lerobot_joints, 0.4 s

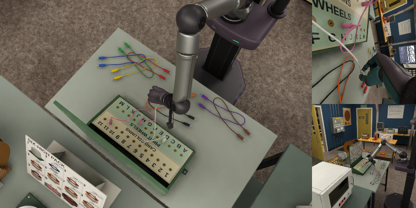R joints 8 65 23 85 109 -74 -72, 525 -70 889, -44 -21 -87, 43 -90 0, 1, tips 15 35 124, 16 57 126, 7 45 62, -10 42 56, -22 42 51. Torso joints 790. Base. Camera 908 222 2192, -25 -20 -95, -61 80 -1
{"j1.pos": 8.1, "j2.pos": 64.5, "j3.pos": 23.3, "j4.pos": 85.5, "j5.pos": 109.3, "j6.pos": -74.1, "j7.pos": -71.9, "grip.pos": 1, "thumb_x.pos": 15.0, "thumb_y.pos": 35.5, "thumb_z.pos": 124.2, "index_x.pos": 15.8, "index_y.pos": 57.5, "index_z.pos": 125.6, "middle_x.pos": 6.7, "middle_y.pos": 45.0, "middle_z.pos": 62.4, "ring_x.pos": -9.7, "ring_y.pos": 41.8, "ring_z.pos": 56.1, "little_x.pos": -21.8, "little_y.pos": 41.5, "little_z.pos": 50.9, "t1.pos": 790.1, "forward.pos": 0.0, "left.pos": 0.0, "turn_left.pos": 0.0}

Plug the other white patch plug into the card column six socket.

{"j1.pos": 8.3, "j2.pos": 63.1, "j3.pos": 23.8, "j4.pos": 85.9, "j5.pos": 109.9, "j6.pos": -74.8, "j7.pos": -72.7, "grip.pos": 1, "thumb_x.pos": 17.0, "thumb_y.pos": 53.8, "thumb_z.pos": 117.2, "index_x.pos": 18.9, "index_y.pos": 39.1, "index_z.pos": 118.4, "middle_x.pos": 6.7, "middle_y.pos": 44.4, "middle_z.pos": 62.9, "ring_x.pos": -10.3, "ring_y.pos": 42.8, "ring_z.pos": 55.6, "little_x.pos": -21.4, "little_y.pos": 41.4, "little_z.pos": 51.0, "t1.pos": 790.2, "forward.pos": 0.1, "left.pos": 0.1, "turn_left.pos": 0.0}
